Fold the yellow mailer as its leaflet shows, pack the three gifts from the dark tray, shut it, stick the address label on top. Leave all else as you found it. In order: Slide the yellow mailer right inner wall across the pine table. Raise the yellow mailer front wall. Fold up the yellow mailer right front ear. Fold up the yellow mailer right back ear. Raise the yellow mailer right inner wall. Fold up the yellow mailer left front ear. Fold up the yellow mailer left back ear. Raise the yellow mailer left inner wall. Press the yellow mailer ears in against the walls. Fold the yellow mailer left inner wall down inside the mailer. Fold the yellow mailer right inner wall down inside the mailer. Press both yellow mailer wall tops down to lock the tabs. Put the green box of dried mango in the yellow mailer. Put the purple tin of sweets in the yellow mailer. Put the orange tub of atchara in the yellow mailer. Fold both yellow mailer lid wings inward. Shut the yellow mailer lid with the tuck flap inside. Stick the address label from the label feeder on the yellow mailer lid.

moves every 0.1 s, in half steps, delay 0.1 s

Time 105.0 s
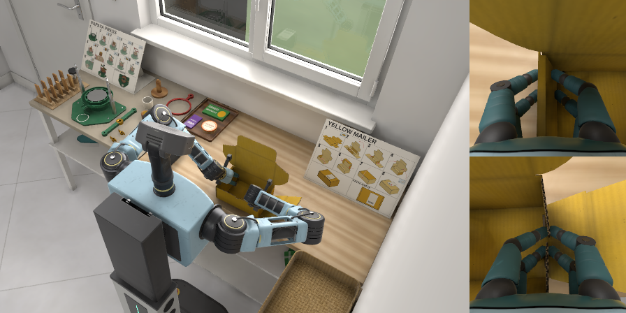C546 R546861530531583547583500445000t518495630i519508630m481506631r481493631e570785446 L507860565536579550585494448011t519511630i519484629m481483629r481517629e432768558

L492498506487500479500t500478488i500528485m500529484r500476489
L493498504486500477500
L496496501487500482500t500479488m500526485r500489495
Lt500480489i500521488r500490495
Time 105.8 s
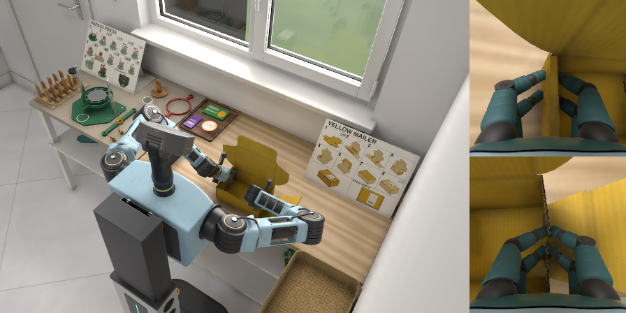C546 R546861529531583547583500445000t518495630i519508631m481506631r481493631e570785446 L506860565545578545584482448003t518510629i519491627m481487628r481508627e425770560

L504502496513498521500
L506504494513498521500
L504502496510498518500i500522487r500489495
L504502496
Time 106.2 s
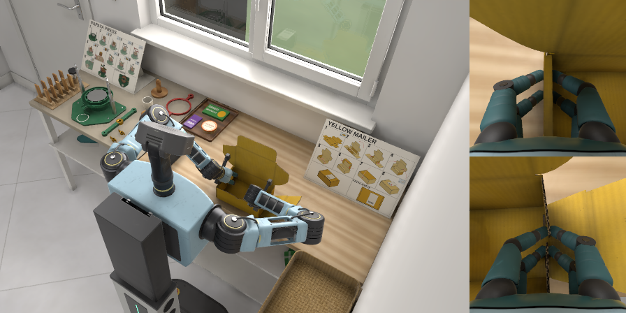C546 R546861529531583547583500445000t518495630i519508631m481506631r481493631e570785446 L507861565534578552585497448003t518507628i519488628m481488628r481508627e433769558

Lt500481489i500524486
hold
hold
Rt500506497i500490496m500491496r500509496
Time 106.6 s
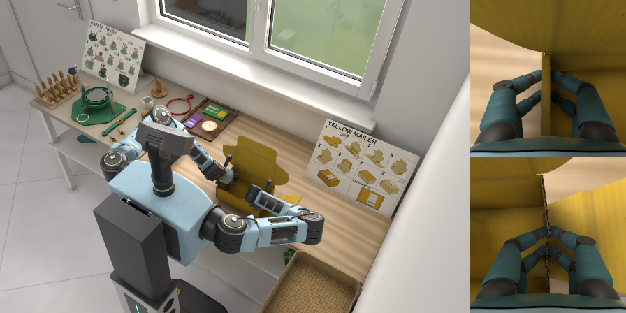C546 R546861530531583547583500445000t518495630i519509631m481506631r481493631e570785446 L507861565532579553585500448003t519507628i519488628m481488628r481508627e434769557

R500498497t500501500i500501500m500499500r500499500
R496464484500498506500t500498500i500502500m500502500r500498500
R491424472500496511500t500496500i500504500m500504500r500496500 Li500525485m500525484r500490496
R498392459499494518500t500493500i500505499m500508499r500494499
R510386450497492525500t501493501r500495500
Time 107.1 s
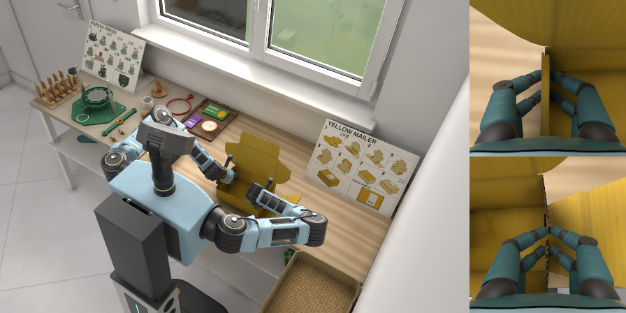C546 R546852526526584547584505446005t518491630i519513631m481510631r481489631e572780440 L507861565532579553585500448003t519507628i519488628m481489627r481509627e434769557

R539406446494490534500i500502500
R565430446494488540500m500502500r500499500
R586452450494488542500
R597466453494488545500t500499500
